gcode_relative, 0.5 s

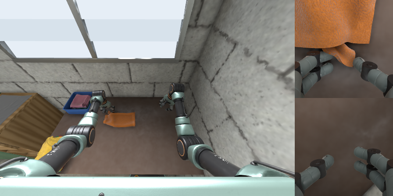R 578 -137 117, 10 17 -98, 70 69 19, 29, tips 0 -24 146, 12 23 147, -12 23 147. L 603 341 18, 7 1 -100, -9 100 0, 28, tips 0 22 144, 12 -23 146, -12 -23 146. Base. Head 0 50. Camera 132 1 768, 64 0 -77, 0 -100 0

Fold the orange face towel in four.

T1 G91 G1 X0.0 Y0.0 Z0.0 A0.0 B0.0 C0.0 S29.6
T2 G91 G1 X-1.6 Y-1.5 Z-0.2 A0.3 B-0.4 C2.5 S0.0
T2 M100 (thumb) 0.0 -23.4 -8.6
T2 M100 (index) 0.0 20.2 -6.3
T2 M100 (middle) 0.0 20.8 -6.2
